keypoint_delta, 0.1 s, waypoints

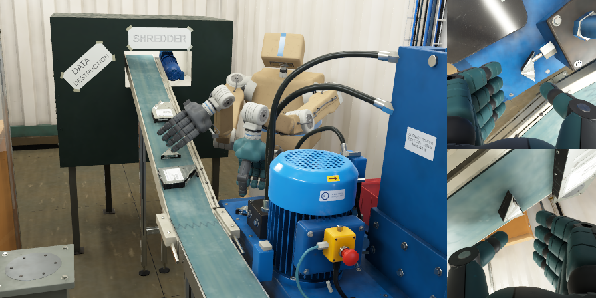R -192 531 1851, -77 62 -18, 3 -25 -97, 48, tips 0 -39 181, 43 35 184, 14 35 184, -14 35 184, -43 35 184. L 107 638 1644, -6 100 -1, -33 -3 -94, 68, tips 0 48 180, 43 -45 184, 14 -45 184, -14 -45 184, -43 -45 184. Camera 742, 1 29 96, 100 -3 0

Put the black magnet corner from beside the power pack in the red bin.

R500499500500498497499500506t500500500i500500500m500500500r500500500l500500500 L499522500500501496503500505t500500500i500500500m500500500r500500500l500500500
